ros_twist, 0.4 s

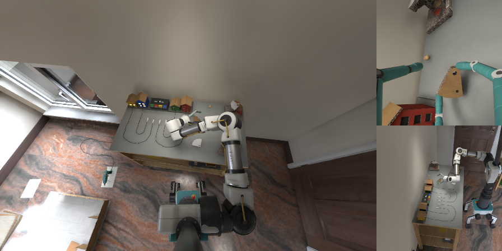R 689 -88 81, 56 -63 -53, -35 41 -85, 74, tips 0 -43 200, 38 22 200, -38 21 199. Base. Camera 145 -3 965, 46 -1 -89, -2 -100 0

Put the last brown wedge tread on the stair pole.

twist: {linear: {x: 0.001, y: -0.037, z: -0.015}, angular: {x: -0.37, y: -0.44, z: 0.59}}
gripper: {position: 0.059}
thumb: {thumb_x: 0.000, thumb_y: 0.000, thumb_z: 0.000}
index: {index_x: -0.003, index_y: -0.002, index_z: 0.000}
middle: {middle_x: 0.000, middle_y: 0.000, middle_z: 0.000}
cmd_vel: {linear: {x: 0.000, y: 0.000}, angular: {z: 0.000}}
